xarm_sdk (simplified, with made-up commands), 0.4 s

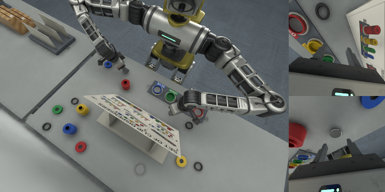R 232 -195 60, -38 22 -90, -49 -87 0, 62. L 329 212 70, -4 -5 -100, 76 -64 1, 62. Base. Camera 611 156 744, -36 -19 -91, -53 85 4
right.set_servo_cartesian([231.6, -194.9, 59.6, -179.8, 25.9, -29.5])
right.set_gripper_position(482)
left.set_servo_cartesian([329.1, 211.7, 70.1, 179.6, 3.6, 49.8])
left.set_gripper_position(476)
base.move(0.0, 0.0, 0.0)

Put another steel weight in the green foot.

right.set_servo_cartesian([231.5, -195.0, 36.3, -179.8, 25.9, -29.5])
left.set_servo_cartesian([329.3, 211.8, 70.2, 179.6, 3.5, 49.8])
